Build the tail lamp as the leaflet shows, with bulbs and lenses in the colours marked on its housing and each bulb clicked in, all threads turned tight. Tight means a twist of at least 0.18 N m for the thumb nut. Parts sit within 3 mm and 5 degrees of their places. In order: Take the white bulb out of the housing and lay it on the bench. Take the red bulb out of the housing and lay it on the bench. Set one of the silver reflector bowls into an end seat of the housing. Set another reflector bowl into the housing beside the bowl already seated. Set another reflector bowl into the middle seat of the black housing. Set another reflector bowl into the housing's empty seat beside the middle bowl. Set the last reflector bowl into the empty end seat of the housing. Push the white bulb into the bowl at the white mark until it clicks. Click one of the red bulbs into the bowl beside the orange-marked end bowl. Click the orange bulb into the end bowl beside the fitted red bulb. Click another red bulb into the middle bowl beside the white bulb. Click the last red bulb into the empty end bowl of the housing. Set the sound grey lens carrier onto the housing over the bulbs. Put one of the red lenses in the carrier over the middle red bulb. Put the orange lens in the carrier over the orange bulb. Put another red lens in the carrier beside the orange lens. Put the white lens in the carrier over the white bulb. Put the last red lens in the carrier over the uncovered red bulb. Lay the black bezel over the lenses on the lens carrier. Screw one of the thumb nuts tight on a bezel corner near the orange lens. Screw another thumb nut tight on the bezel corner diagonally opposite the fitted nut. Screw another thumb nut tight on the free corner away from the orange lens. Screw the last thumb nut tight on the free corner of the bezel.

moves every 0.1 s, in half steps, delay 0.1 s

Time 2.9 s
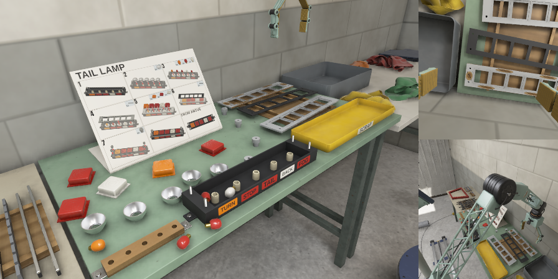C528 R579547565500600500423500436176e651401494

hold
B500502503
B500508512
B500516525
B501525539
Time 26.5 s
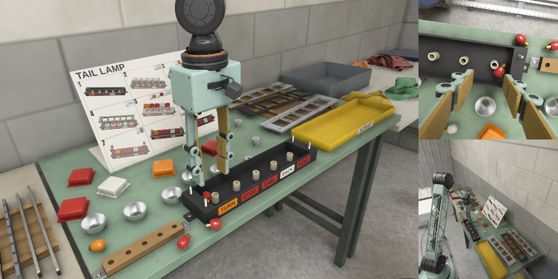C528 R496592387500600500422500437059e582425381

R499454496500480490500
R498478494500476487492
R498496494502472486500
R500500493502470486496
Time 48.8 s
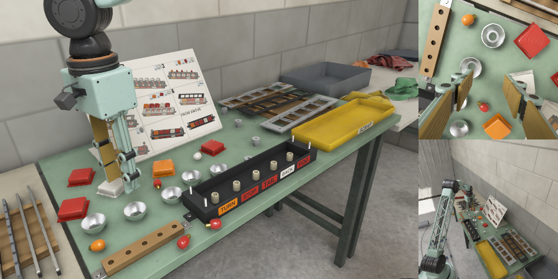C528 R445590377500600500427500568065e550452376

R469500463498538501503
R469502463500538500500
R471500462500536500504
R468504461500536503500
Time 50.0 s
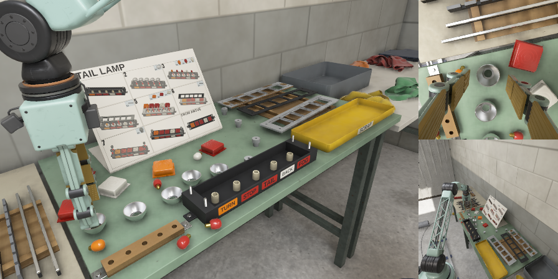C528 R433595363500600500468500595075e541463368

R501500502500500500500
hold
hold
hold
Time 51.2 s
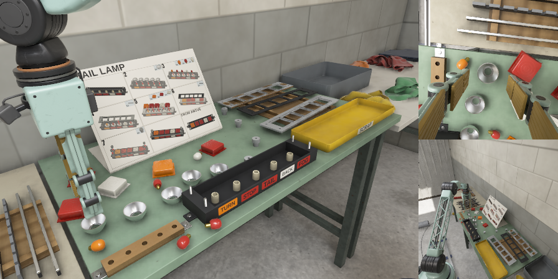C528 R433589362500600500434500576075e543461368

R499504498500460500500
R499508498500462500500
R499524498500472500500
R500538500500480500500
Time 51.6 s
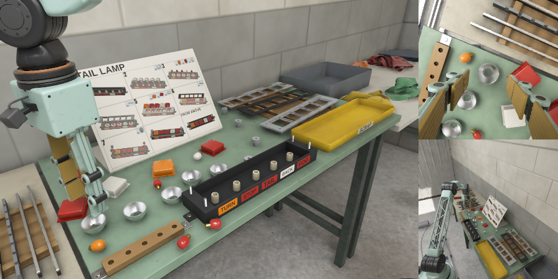C528 R433591362500600500417500556075e542462368

R500532500500490500500
hold
R500498500500500500500
hold
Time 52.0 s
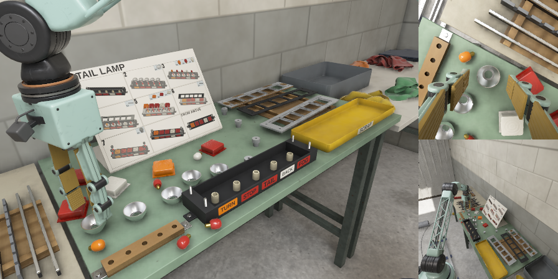C528 R433595362500600500415500552075e541463368

hold
R500514500500500500494
R500528500
R500534500
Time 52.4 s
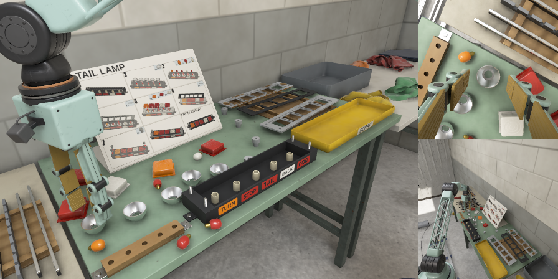C528 R433599362500600500415500552069e540465368

R500526500
R500514500
hold
hold
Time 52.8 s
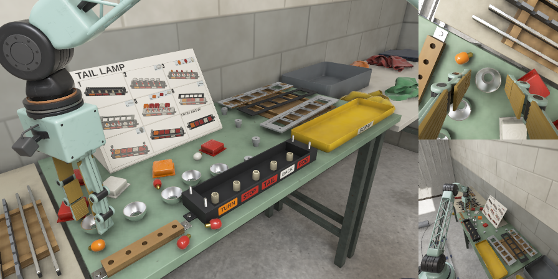C528 R433601362500600500415500552069e539466368

R500498500500500500476
hold
R500500500
hold
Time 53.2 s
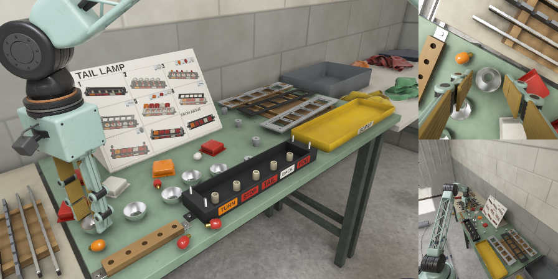C528 R433601362500600500415500552050e539466368

hold
hold
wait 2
R501474502
R504446502
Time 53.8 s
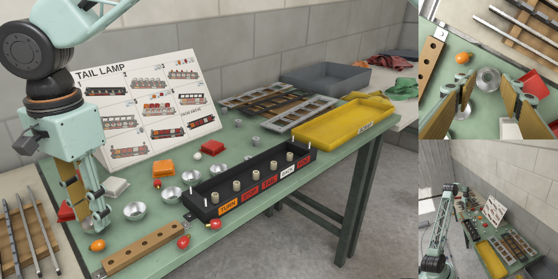C528 R433600362500600500415500552049e540465368

R512420503500502500500
R525420506500504500500
R547424512499508498500
R566436518499510498500
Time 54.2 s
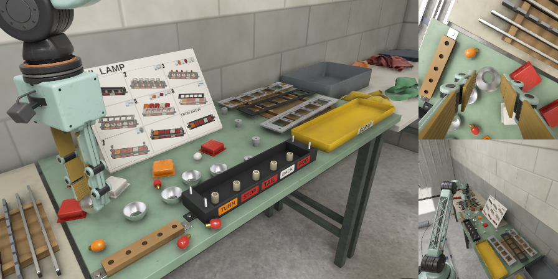C528 R438584364499600500416499554049e548455369

R585460523500514497500
R599480525500516497500
R606496528500516497500
R610498530499516496500
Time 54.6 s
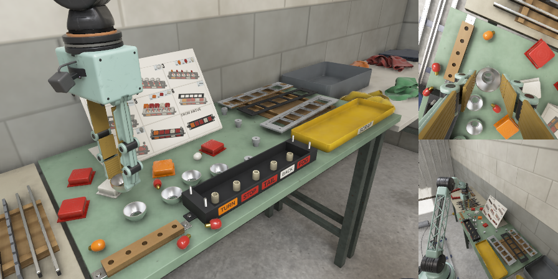C528 R457578369497600500422498563049e564439372

R607500529501516494500
R610500530501516494500
R609500528501516494500
R607502529501516494500
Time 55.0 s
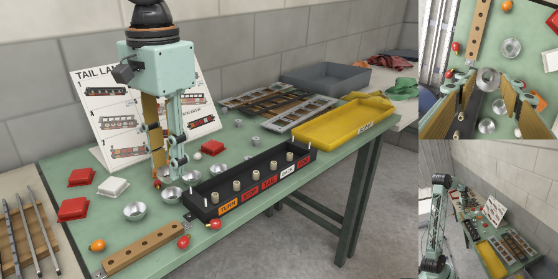C528 R480579375498600500430499572049e579427375

R598522526501516494500
R583546523501514494500
R554562515
R525560506
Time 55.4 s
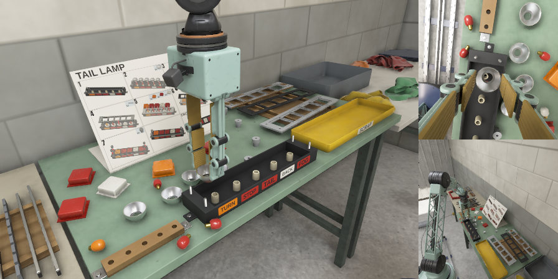C528 R497586380499600500437500578049e586423378

R506538501500502497500
R500516500
hold
hold
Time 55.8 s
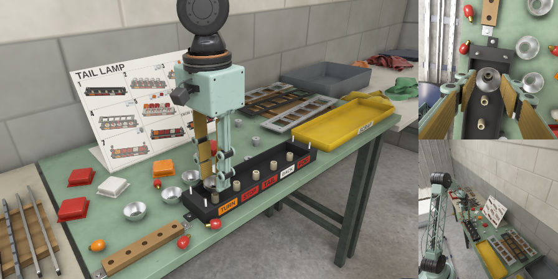C528 R498591380500600500438500578049e583425378

R500508500
R501516502
R500520500
R500516500
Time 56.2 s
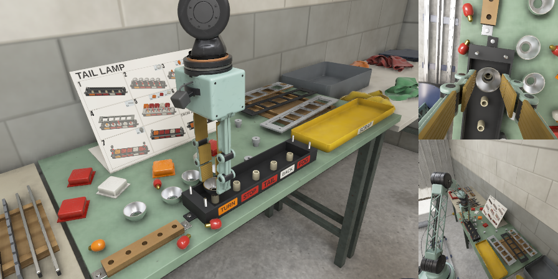C528 R498594380500600500438500578049e581426378

R500516500
R500520500
R500522500
R500520500
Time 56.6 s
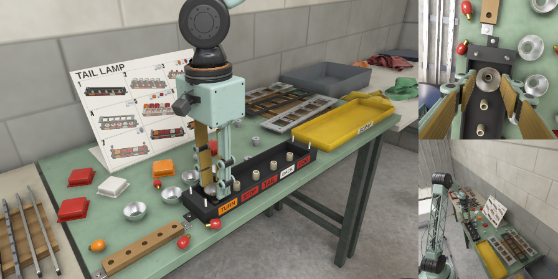C528 R498598380500600500438500578049e579427378

R500512500
hold
hold
R500500500500500500510
R500500500500500500504
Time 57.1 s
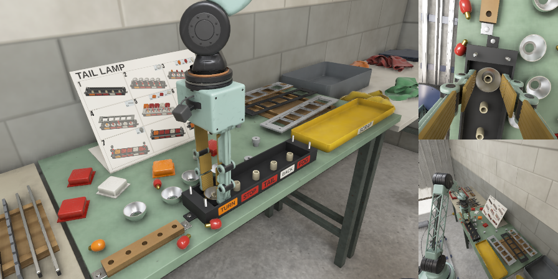C528 R498599380500600500438500578049e578428378

hold
hold
hold
hold
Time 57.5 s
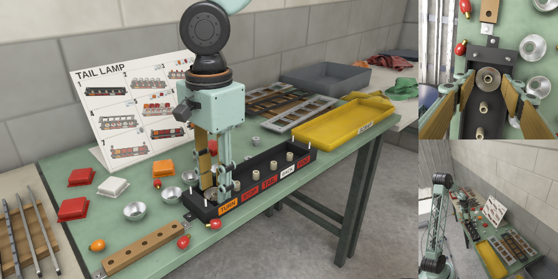C528 R498599380500600500438500578054e578428378

R500496500
R500476500
R494454499500500500503
R479440496
R458440491500500500507
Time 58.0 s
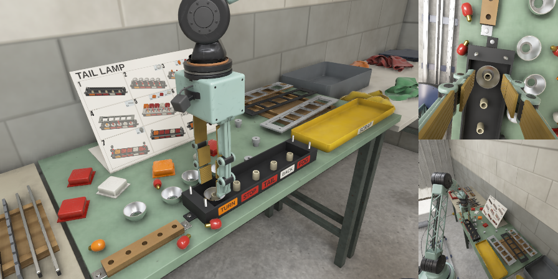C528 R496591380500600500438500578054e582425378

R438454487
R421468485500500500511
R408486482
R403494481500500500505
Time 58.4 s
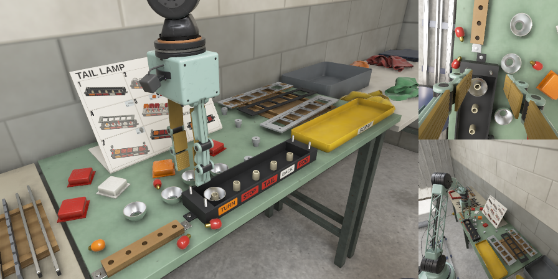C528 R481584377500600500438500578065e576429376

R400502480
R400514480500500503504
R406530481
R414546482
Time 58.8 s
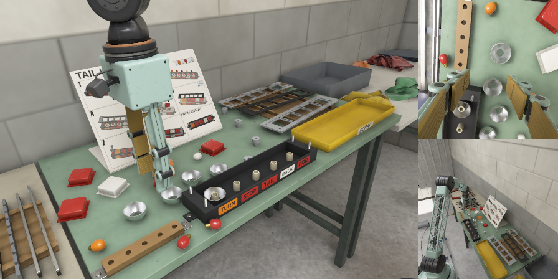C528 R459587372502600500438501578074e562441374

R440554487
R470552493
R492534499
hold
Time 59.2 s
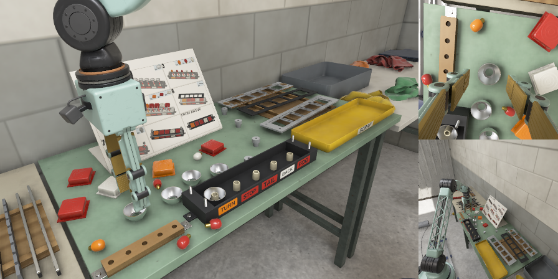C528 R453595371501600500438501578074e553449373

R500502500
hold
R500504500500500500495
R500514500
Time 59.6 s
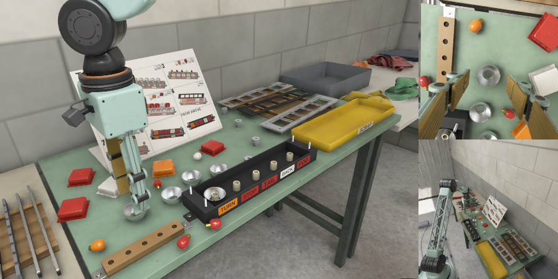C528 R453595371500600500438500578074e554448373

R497526500
R497532500
R500526500
R500514500
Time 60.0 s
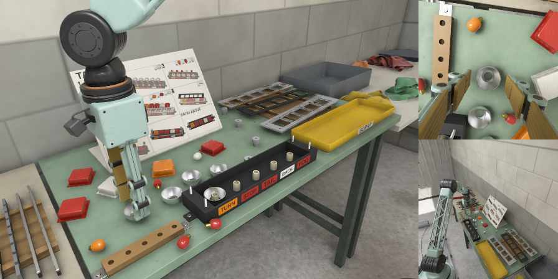C528 R453601371500600500438500578069e551451373

hold
hold
R500500500500500500477
hold
hold
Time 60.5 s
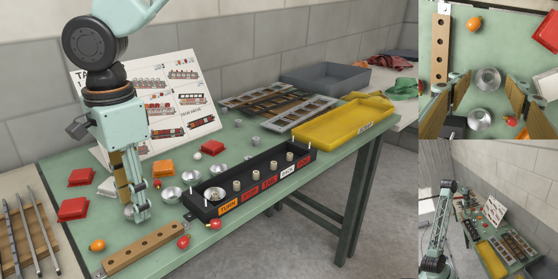C528 R453602371500600500438500578067e551451373

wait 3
R500500500500500500496
hold
hold
R503472500
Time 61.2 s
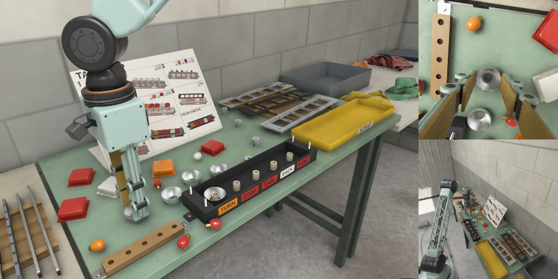C528 R453601371500600500438500578049e551451373

R507446502
R519424506
R534428512
R557436519
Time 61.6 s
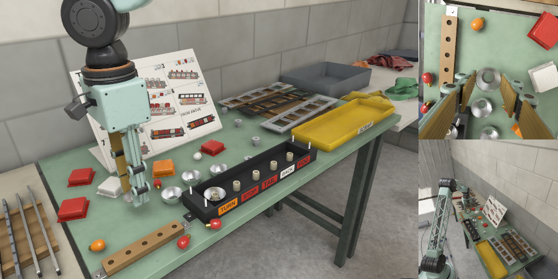C528 R457589372499600500438500578049e559443374

R578450526
R592470528
R600484532
R602496536
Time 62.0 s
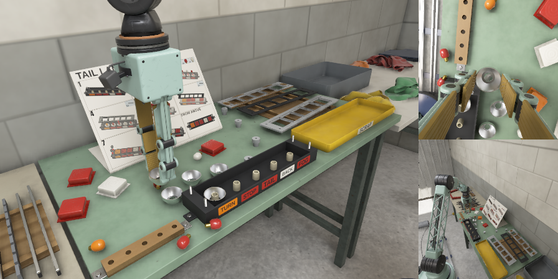C528 R477581379498600500438499578049e574430377

R605500536
R607502535
R605504536
R602516536
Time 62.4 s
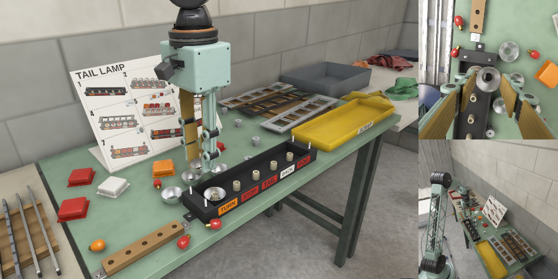C528 R496582386498600499438499578049e588421381

R594530532
R568546524
R540552513
R514538505
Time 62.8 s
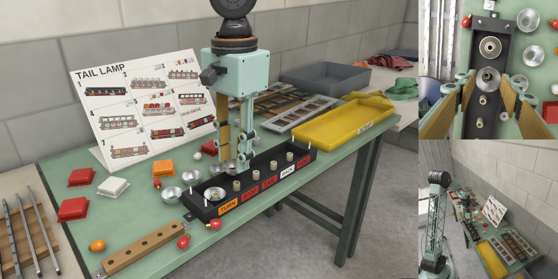C528 R511590391499600499438500578049e592419383

hold
hold
R500508500
R500518500
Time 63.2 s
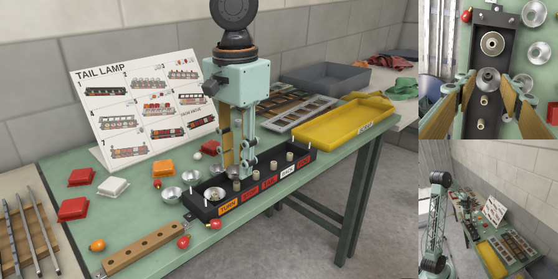C528 R511592391500600500438500578049e590420383

R500520500
R500516500
R500514500
R500518500
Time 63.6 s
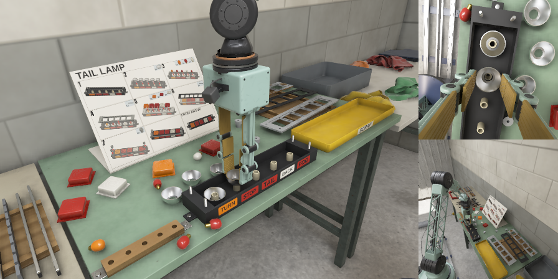C528 R511596391500600500438500578049e588422384

R500520500
R500522500
R500514500
hold
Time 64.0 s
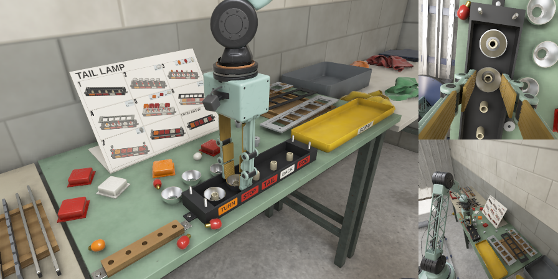C528 R511600391500600500438500578049e585423384

hold
R500500500500500500510
R500500500500500500505
hold
